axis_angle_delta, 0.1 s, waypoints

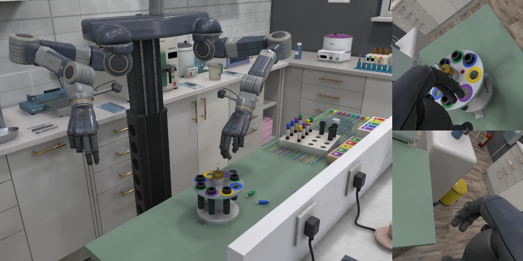R 379 -439 245, 0 0 -100, 92 -39 0, 45, tips 15 17 124, 24 77 125, 7 77 126, -10 40 66, -21 39 60. L 484 -13 165, 0 0 -100, -35 94 0, 37, tips 15 -21 125, 24 -73 126, 7 -73 125, -10 -41 66, -22 -40 59. Base. Camera 1278 -729 677, -75 54 -38, 59 80 -2

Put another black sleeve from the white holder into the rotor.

right position: 0.0 -0.1 0.0; rotation: -0.91 0.00 -0.42 0.1; gripper: 4.6; thumb: 0.0 0.0 0.0; middle: 0.0 0.0 0.0; ring: 0.0 0.0 0.0; little: 0.0 0.0 0.0
left position: -0.3 9.8 -0.4; rotation: 0.00 0.00 1.00 10.9; gripper: 3.7; thumb: 0.0 0.0 0.0; index: 0.0 0.0 0.0; middle: 0.0 0.0 0.0; ring: 0.0 0.0 0.0; little: 0.0 0.1 0.1
base: 0.0 0.0 0.0
